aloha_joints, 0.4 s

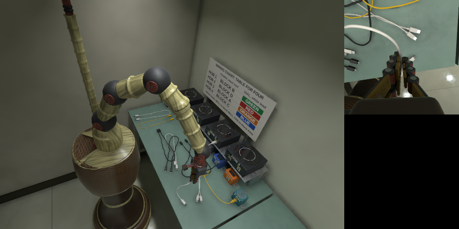R joints 35 26 23 100 0 30 -36, 477 -316 186, 0 0 -100, 2 -100 0, 2. Torso joints 377. Base. Camera 124 -779 1164, 27 71 -65, 95 -30 7
[0.616, 0.459, 0.409, 1.742, -0.007, 0.526, -0.629, 0.02, 0.377, 0.000, 0.000, 0.000]

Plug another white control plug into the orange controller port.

[0.547, 0.488, 0.476, 1.776, -0.003, 0.395, -0.564, 0.00, 0.377, 0.000, 0.000, 0.000]
